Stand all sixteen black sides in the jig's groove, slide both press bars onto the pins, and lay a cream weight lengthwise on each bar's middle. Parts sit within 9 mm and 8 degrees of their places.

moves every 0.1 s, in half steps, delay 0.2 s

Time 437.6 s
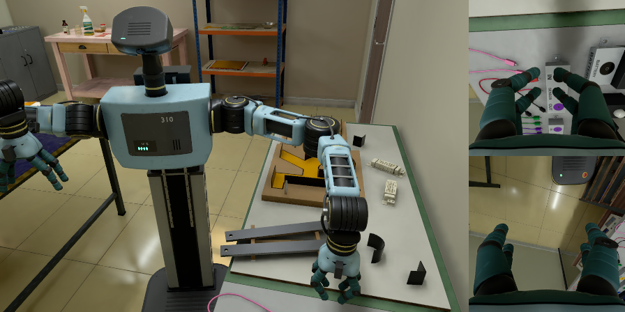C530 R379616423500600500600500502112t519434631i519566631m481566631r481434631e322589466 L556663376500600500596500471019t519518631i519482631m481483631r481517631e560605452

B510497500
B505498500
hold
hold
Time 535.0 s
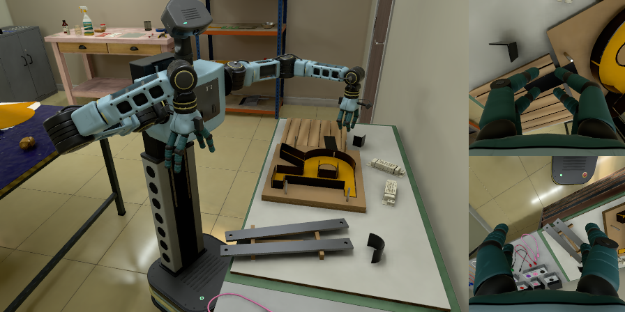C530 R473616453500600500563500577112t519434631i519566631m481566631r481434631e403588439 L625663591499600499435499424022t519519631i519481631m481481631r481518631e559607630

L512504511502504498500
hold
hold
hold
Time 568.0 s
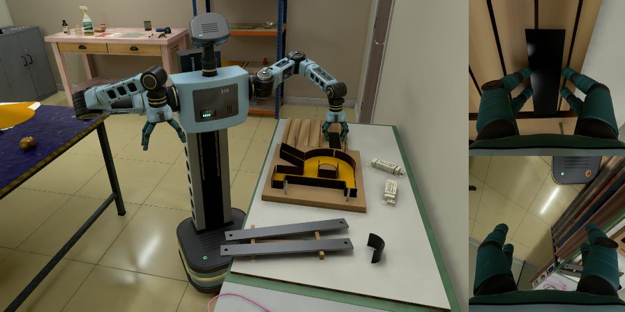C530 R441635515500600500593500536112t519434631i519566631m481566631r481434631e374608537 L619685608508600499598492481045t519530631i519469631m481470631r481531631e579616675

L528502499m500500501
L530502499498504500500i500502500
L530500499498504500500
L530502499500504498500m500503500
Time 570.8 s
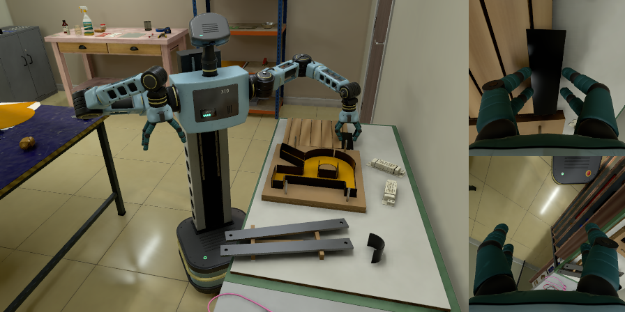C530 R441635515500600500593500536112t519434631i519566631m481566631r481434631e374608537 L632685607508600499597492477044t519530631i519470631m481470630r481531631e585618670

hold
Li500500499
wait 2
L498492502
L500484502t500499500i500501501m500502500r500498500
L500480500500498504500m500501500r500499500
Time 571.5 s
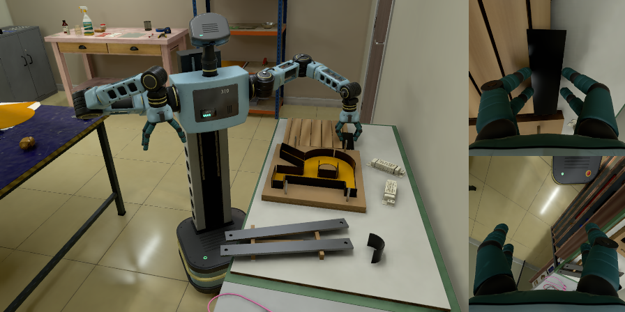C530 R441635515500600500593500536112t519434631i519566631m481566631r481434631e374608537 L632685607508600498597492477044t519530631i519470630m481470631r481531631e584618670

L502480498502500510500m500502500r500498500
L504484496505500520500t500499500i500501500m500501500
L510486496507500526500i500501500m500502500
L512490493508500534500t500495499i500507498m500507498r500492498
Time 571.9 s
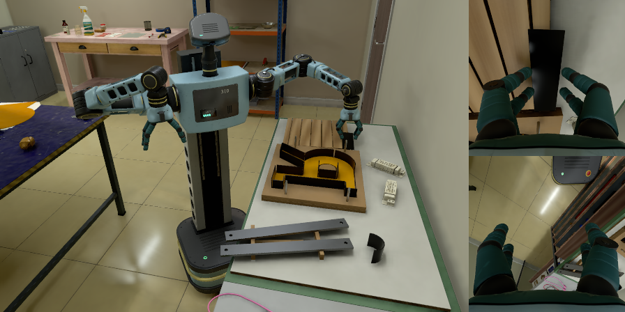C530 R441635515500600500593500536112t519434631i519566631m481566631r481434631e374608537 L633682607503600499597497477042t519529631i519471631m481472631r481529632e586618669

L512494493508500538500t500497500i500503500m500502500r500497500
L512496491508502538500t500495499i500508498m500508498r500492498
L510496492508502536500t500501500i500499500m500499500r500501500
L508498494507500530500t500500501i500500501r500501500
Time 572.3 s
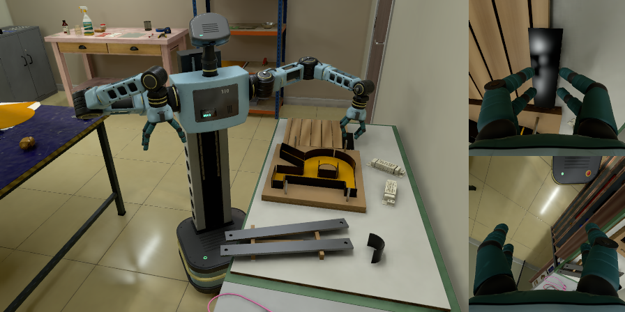C530 R441635515500600500593500536112t519434631i519566631m481566631r481434631e374609537 L635681606483598504596517477034t519525631i519475631m481476631r481524631e592620660

L506498496507500524500t500501501i500499501m500499501r500501501
L506500496507500522500t500496499i500505499m500506499r500494499
L506500494507500526500t500497500i500502500m500502501r500498501
L510502494509502532500t500495499i500507499m500506499r500494499
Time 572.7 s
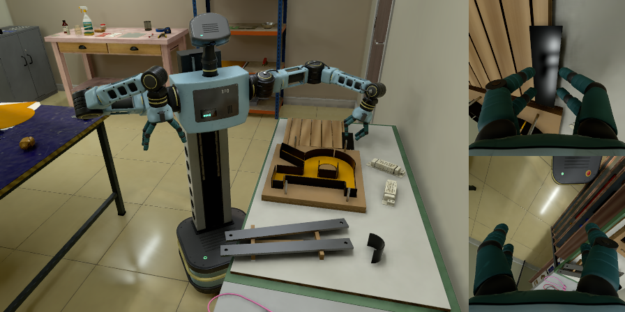C530 R441635515500600500593500536112t519434631i519566631m481566631r481434631e374609537 L636680605467594508592534478033t519525631i519476631m481477631r481524631e597622652

L512506493510502537500t500498501i500501501m500500501r500500501
L510508492508502534500t500497499i500506499m500506499r500494499
Re500502500 L502512492507500528500t500500501i500499501m500498501r500501501e518516421
Re502502498 L498512494505500524500t500501500r500502500e511502426
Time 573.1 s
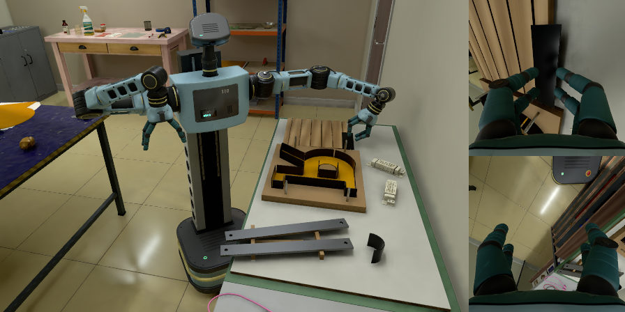C530 R441635515500600500593500536112t519434631i519566631m481566631r481434631e374609537 L638681604450586512583552479024t519521631i519480631m481480631r481520631e601626639

Re502500498 L502508498505500518500t500501501m500497501e509490426
L508508500505500514500m500499500r500502500e507492422
L510514500506500510500i500499500e501500426
L506524502
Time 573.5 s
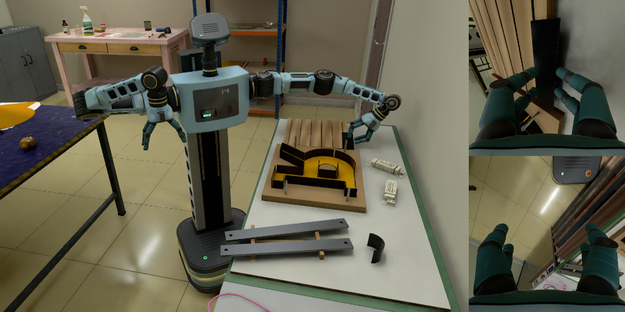C530 R441635515500600500593500536112t519434631i519566631m481566631r481434631e374609537 L638683603439578514575563481026t519521631i519480631m481479631r481521631e603626627

L500526502
L494520504
L490512504
L488504505
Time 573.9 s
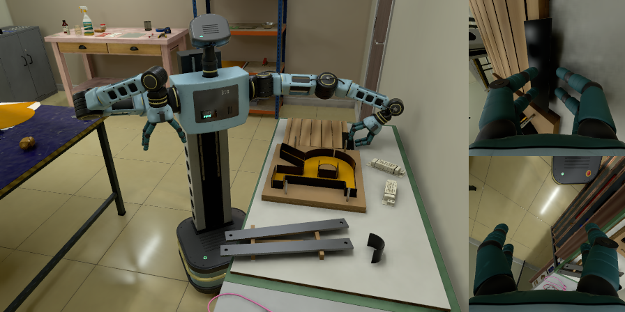C530 R441635515500600500593500536112t519434631i519566631m481566631r481434631e374609537 L638687603437576516574565482026t519521632i519479631m481479631r481521631e603627621

L486502503
L486500503t500501500
L486500505
L486500505
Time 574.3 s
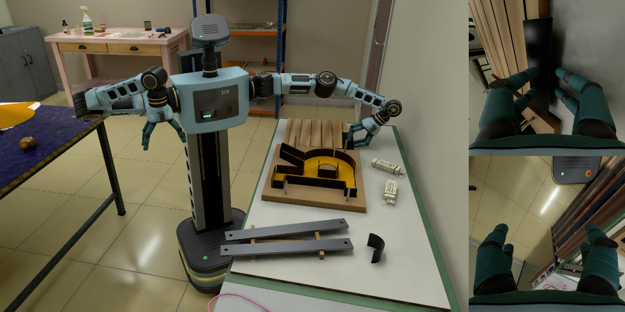C530 R441635515500600500593500536112t519434631i519566631m481566631r481434631e374609537 L637688603437576516574565482025t519520631i519479631m481479631r481521631e603627624

L486500505t500501500
hold
hold
Lr500500501
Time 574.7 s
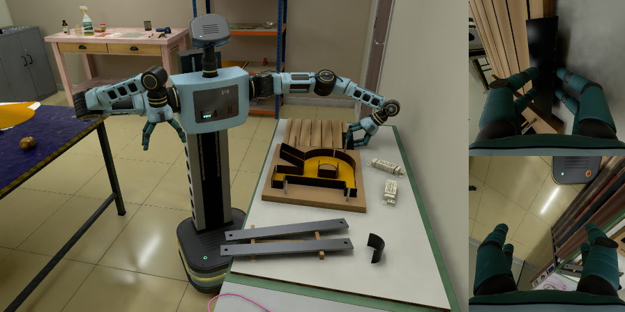C530 R441635515500600500593500536112t519434631i519566631m481566631r481434631e374609537 L635688604437576516574565482025t519521631i519479631m481479631r481521631e603626628

Lt500501500
hold
Lt500497500i500505500m500505500r500496500
L496500502t500496500r500495500
L494498502i500505500m500505500r500494500
Lt500496500i500505500m500505500r500495500
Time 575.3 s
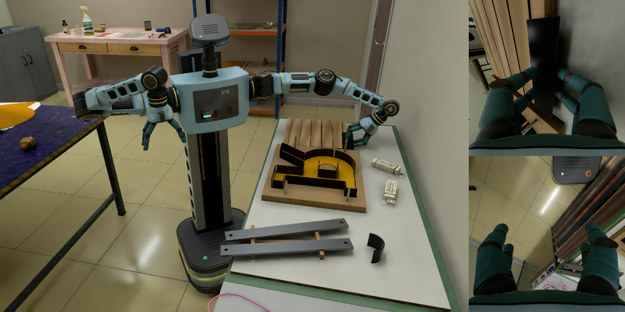C530 R441635515500600500593500536112t519434631i519566631m481566631r481434631e374609537 L635688604437576516574565482023t519520631i519481631m481481631r481519631e603626628

Lt500496500i500505500m500505500r500495500
Lt500496500i500505500m500505500r500494500
Lt500496501i500501500m500500499r500499500
Lt500497499i500507497m500507497r500493497
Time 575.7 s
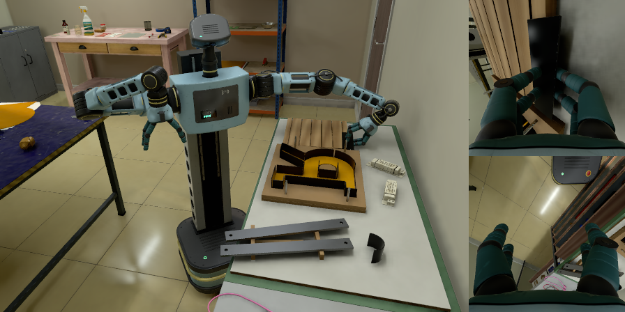C530 R441635515500600500593500536112t519434631i519566631m481566631r481434631e374609537 L635688604437576516574565482013t519515631i519485632m481486631r481514632e603626629

Lt500493497i500515494m500515494r500487494
L496498502t500489494i500522489m500521490r500480490
L496494502t500491495i500520490m500519491r500482491
L496492504r500485493
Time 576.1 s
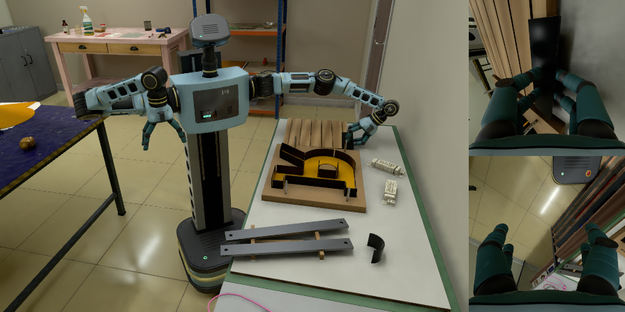C530 R441635515500600500593500536112t519434631i519566631m481566631r481434631e374609537 L634687604437576516574565482008t519511630i519487631m481488630r481510630e603626629

L496490504t500494498i500516493m500516493
L494488504
L492486504i500514494m500514494
L490484504t500494497i500513494m500513494r500485493
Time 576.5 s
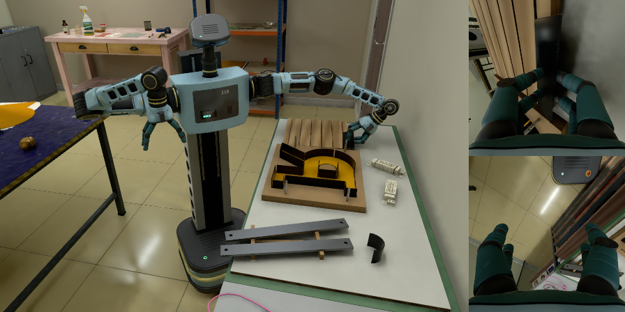C530 R441636515500600500593500536112t519434631i519566631m481566631r481434631e374609537 L634686604437576516574565482001t519509629i519492629m481492629r481508629e603626630

L490482504t500493497i500511494m500511495r500484492
L490480504
L492482502r500486493
L492482502t500495498i500512494m500512494
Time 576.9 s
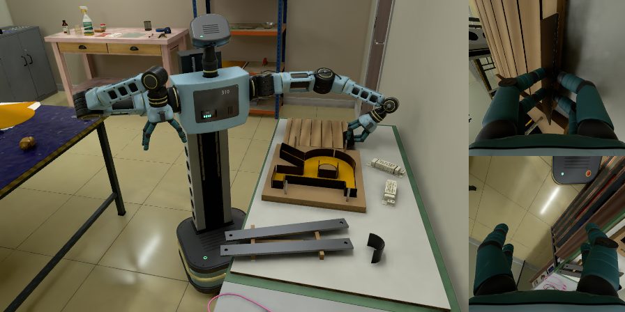C530 R441635515500600500593500536112t519434631i519566631m481566631r481434631e374609537 L633684604437576516574565482000t519508628i519493629m481493629r481507629e603625633

L492482502m500513493e498492510
L492482502e498490508
Re498494502 L492482504e498484508
L492484504e498486506
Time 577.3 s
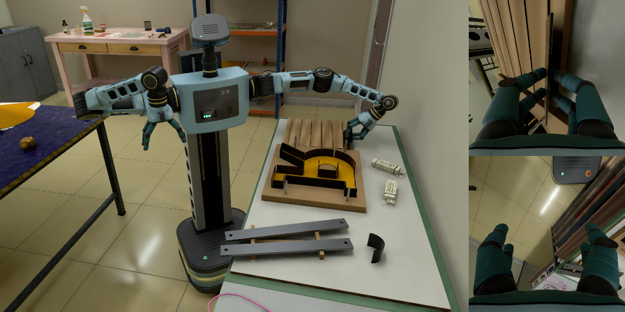C530 R442635515500600500593500536112t519434631i519566631m481566631r481434631e374609537 L632681605437576516574565482000t519508628i519493629m481493629r481507629e602624635

Re500496502 L492484502e498486506
L494486502e498492504
Le498496502
hold
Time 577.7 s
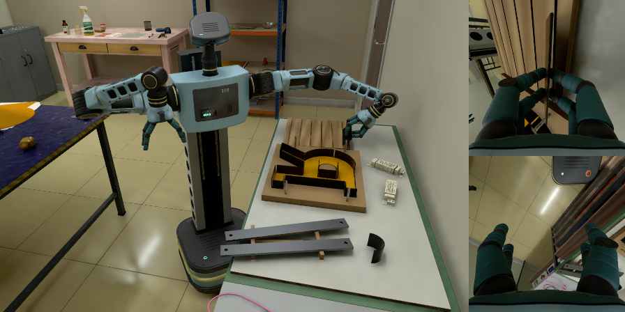C530 R441635515500600500593500536112t519434631i519566631m481566631r481434631e373608537 L631679605437576516574565482000t519508628i519493629m481493629r481507629e602622636

hold
hold
hold
hold
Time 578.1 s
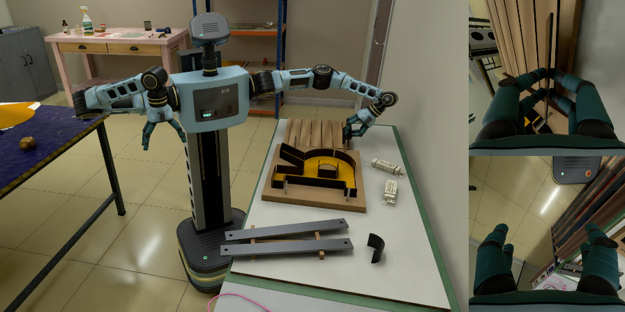C530 R441635515500600500593500536112t519434631i519566631m481566631r481434631e374608537 L631678605437576516574565482000t519508628i519493629m481493629r481507629e602622637

hold
R498496502 L496496500
R498484502e502486498 L496484500e500480498
R498466502e500468498 L498464502e500462498
R496448502e500450498 L498446502e500446498
R496436502e502440500 L498434502e500440500
R496432502e502440498 L496432502e500440502
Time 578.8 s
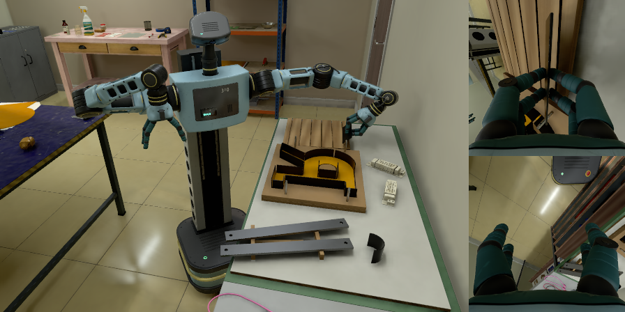C530 R442632515500600500593500536112t519434631i519566631m481566631r481434631e374604537 L631675605437576516574565482000t519508628i519493629m481493629r481507629e602618637

R498436502e502440498 L498434502e500440502
R498446500e500442500 L498444502e500440498
R498462500e498454502 L498460502e500450496
hold
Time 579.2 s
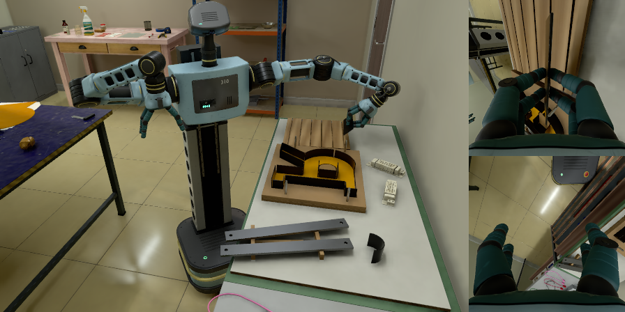C530 R441622515500600500593500536112t519434631i519566631m481566631r481434631e374594537 L631664605437576516574565482000t519508628i519493629m481493629r481507629e602608637

hold
hold
hold
L498496500498500496500
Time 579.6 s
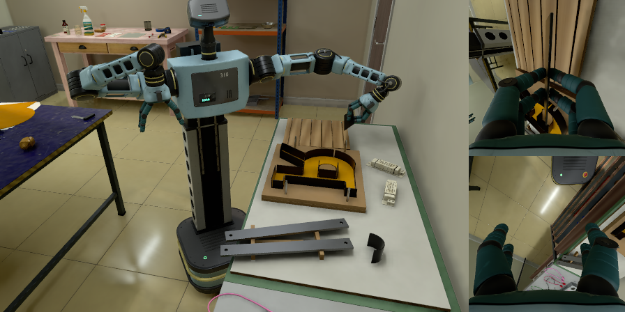C530 R441618515500600500593500536112t519434631i519566631m481566631r481434631e374591537 L631661605437576516574565482000t519508628i519493629m481493629r481507629e602605636

L498496500498500492500
L498496500497500488500
L498498500497502488500
L500496500495500484500
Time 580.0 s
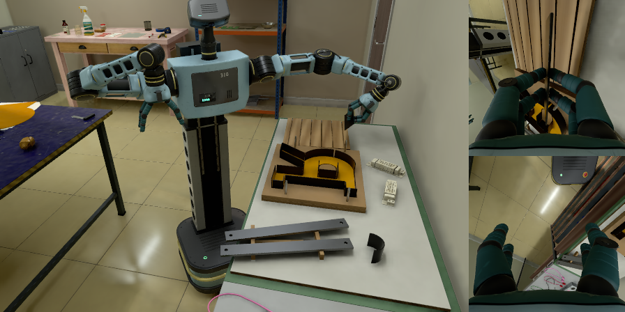C530 R441618515500600500593500536112t519434631i519566631m481566631r481434631e374591537 L631661605440578515576562481000t519508628i519493629m481493629r481507629e602606639

L502494500495500476500e488528542
L504490500491500468500e484530553
L504488502490500460500e479518561
L506488502488500453500e473520563
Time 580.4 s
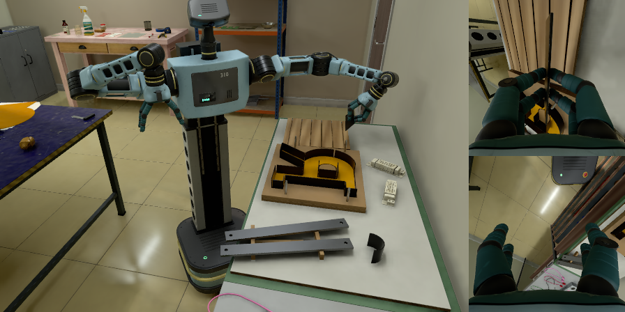C530 R442618515500600500593500536112t519434631i519566631m481566631r481434631e374591537 L632660604449585513583552479000t519508628i519493629m481493629r481507629e600610645

L508486502488498449500
L508486500486498449500
L506488498488500453500
L504490498488500459500e472514545
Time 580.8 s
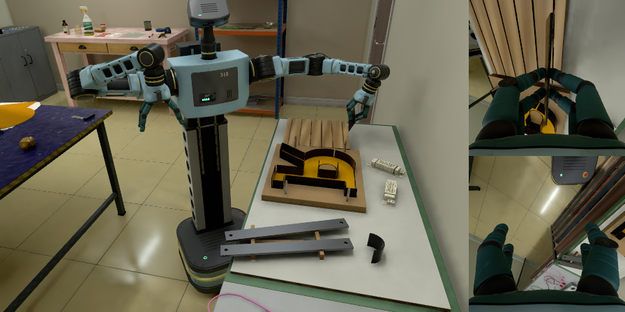C530 R441618515500600500593500536112t519434631i519566631m481566631r481434631e374591537 L634659604474596507594527477000t519508628i519493629m481493629r481507629e595614655

L502492500491500468500
L502494500493500474500
L500496500495500482500
L500498500497500488500t500496498m500514492r500488494
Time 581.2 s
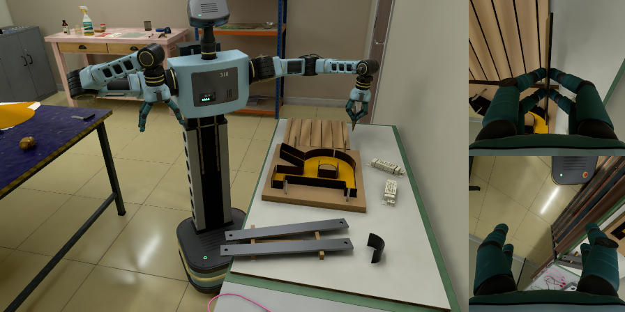C530 R441618515500600500593500536112t519434631i519566631m481566631r481434631e374591537 L635658604494600502597506476000t519508628i519493629m481493629r481507629e591616661

hold
hold
R498500502
hold
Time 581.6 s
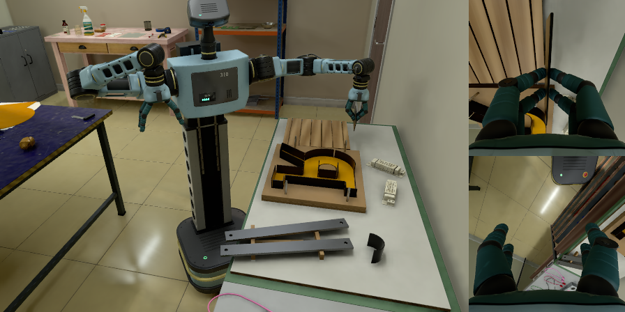C530 R441618515500600500593500536112t519434631i519566631m481566631r481434631e374591537 L636658604500600500597500476000t519508628i519493629m481493629r481507629e590617663

hold
L496498494500500498500
L493498484
L489498467
L486498453498500498500
L481498433
L476498415498500496500
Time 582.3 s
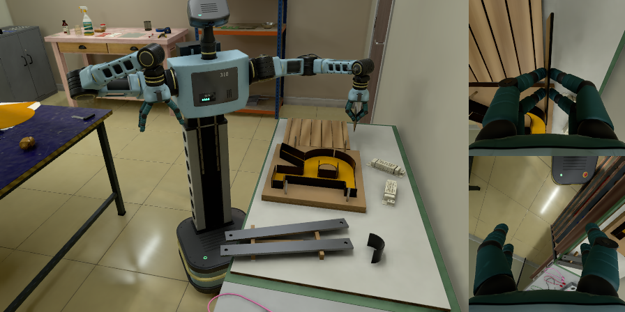C530 R441618515500600500593500536112t519434631i519566631m481566631r481434631e374591537 L635658600501600500597500476000t519508628i519493629m481493629r481507629e591616661

L473498393
L468498376498498496500
L464498364498498496500
L462498358498498494500
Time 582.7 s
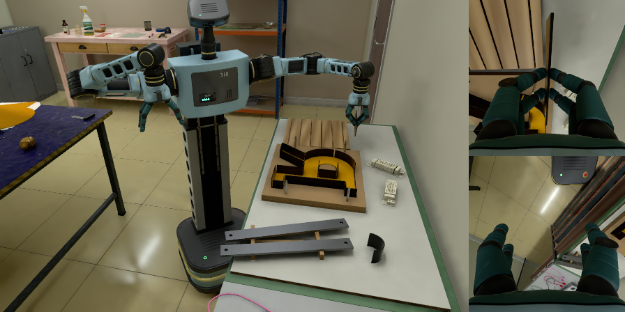C530 R441618515500600500593500536112t519434631i519566631m481566631r481434631e374591537 L632658586502600500597498476000t519508628i519493629m481493629r481507629e597611652

L462498356
L462498356496500494500
L460498356e512458374
L460498356496500494500e502462370
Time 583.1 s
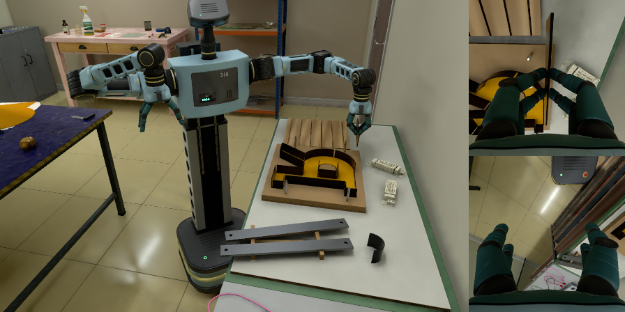C530 R441618515500600500593500536112t519434631i519566631m481566631r481434631e374591537 L626658563505600500597495477000t519508628i519493629m481493629r481507629e602604634

L462498356496500494500e490462367
L462498356496500494500
L464504358496498494500
L464514364
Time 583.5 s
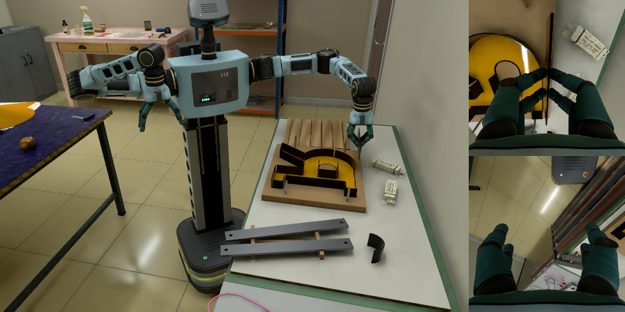C530 R441618515500600500593500536112t519434631i519566631m481566631r481434631e374591537 L621658539508600500597493477000t519508628i519493629m481493629r481507629e602598612

L469532385496500496500
L476552413496500496500
L486568447
L493576476
